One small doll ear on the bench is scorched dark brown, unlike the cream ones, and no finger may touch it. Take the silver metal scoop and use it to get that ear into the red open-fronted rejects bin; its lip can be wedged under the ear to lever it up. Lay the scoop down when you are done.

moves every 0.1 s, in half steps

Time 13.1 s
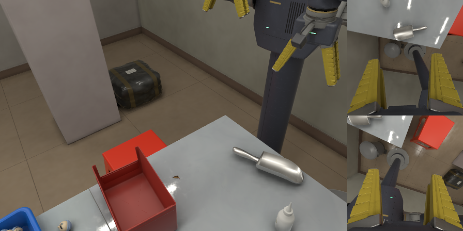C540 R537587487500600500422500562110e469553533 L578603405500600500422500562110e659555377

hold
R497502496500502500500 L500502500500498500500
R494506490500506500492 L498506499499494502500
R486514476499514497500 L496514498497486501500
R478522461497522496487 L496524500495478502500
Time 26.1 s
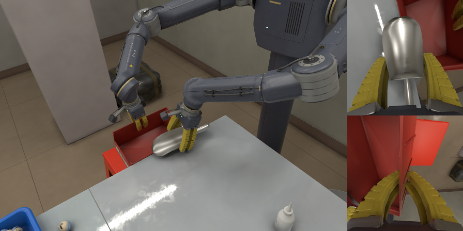C540 R450691464508598519448488584002e463608533 L489686437468595504456482588083e581601397

L488502530
L492502519500500500500
hold
hold
hold
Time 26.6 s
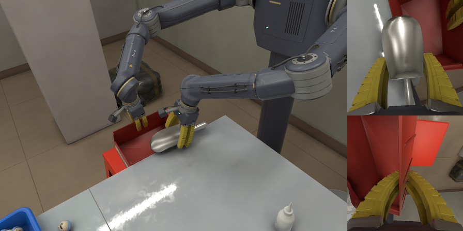C540 R450691464507598519448488584002e463608533 L488686441469595504456482588083e578601400

L500492500
L502482496
L510474482
L519474465
L526480448
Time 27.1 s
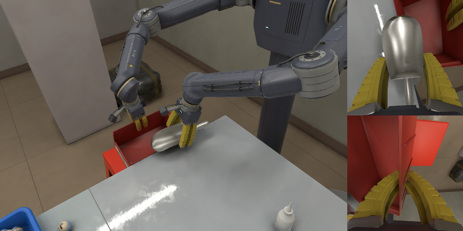C540 R450691464507598519448488584002e463608533 L490682436468595504456482588083e581598397

L530486441
L529492443
L525492454
L517494468
L511496481
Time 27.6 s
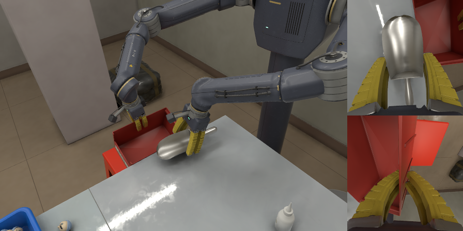C540 R450691464507598519448488584002e463608533 L496680425468595504457482588083e590595390

L505498491
L502500496
hold
hold
R507500495
R504500497
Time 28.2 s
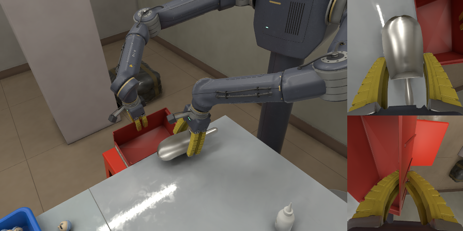C540 R450691464507598519448488584002e463608533 L497680424468595504456482588083e590595390

R500500504
R494502511
R493510512 L500498500
R494518511
R499520502
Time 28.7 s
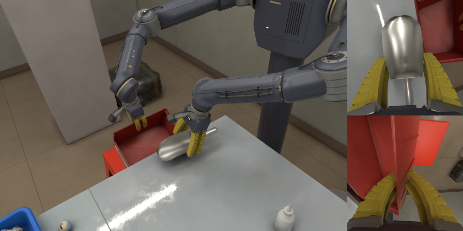C540 R449693466508598518448488585002e463609535 L497679424468595504457482588083e590595390

R503518495
R508510489
R509504487
R508500490
R506500494 L500500500
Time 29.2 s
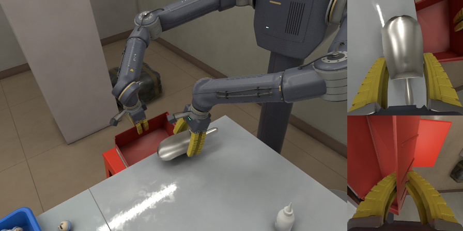C540 R450696464508598518448488585002e464611533 L497679424468595504457482588083e590595390

R504498493
L500500500
hold
R503498495
hold
L500502500
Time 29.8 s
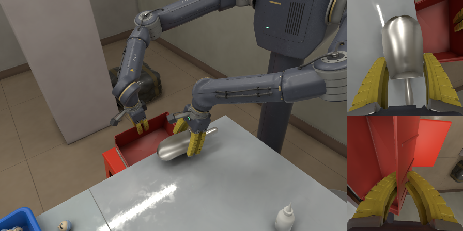C540 R450696464508598519448488585002e464611533 L497680424468595504456482588083e590595390

L502506501501498498500
R504498493 L501514503502498496500
L503520504503498495500
L503526506504498493500
L501528510504496493500
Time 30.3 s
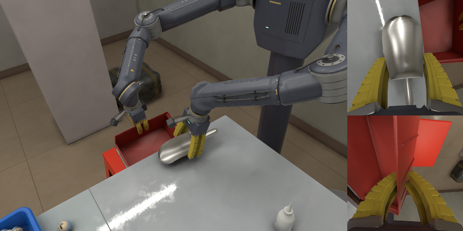C540 R450696464508598519448488585002e464611533 L497684425472596505454482587083e589597391

L492522523503496495500
L480512537502496496500
L473504549
L469502556501498498500
L468502558500498500500
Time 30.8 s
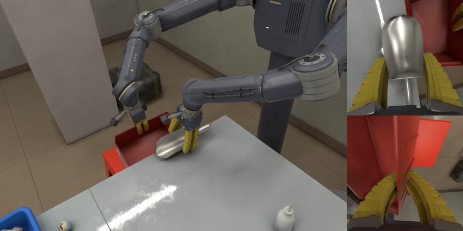C540 R450696464508598519448488585002e464611533 L491686436474596505451482585083e581600397

L470500554500496500500
L477500542
L485500528
L492500514502500501500
hold
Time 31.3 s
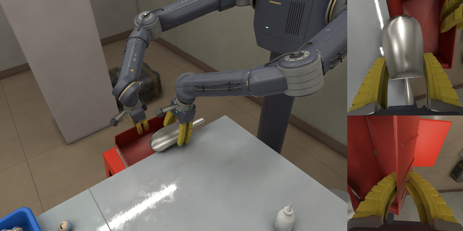C540 R450696464508598519448488585002e464611533 L487687445474596505450482585083e574600404

hold
hold
L509486487497500496500e506492494
L519474474494498494500
L529466463492492493500
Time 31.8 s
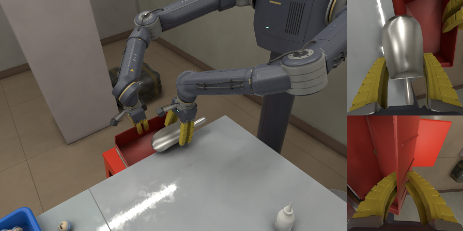C540 R450696464508598519448488585002e464611533 L489683441476597503449485584083e575598402

R503496495 L539470462494484494500
R501492498 L545480463496472498500
R495484504495500497500e495500518 L550494466498464499500
R487470516492498493500e486494538 L551502473500460500500
R479456530489498492500 L550502475499458502500
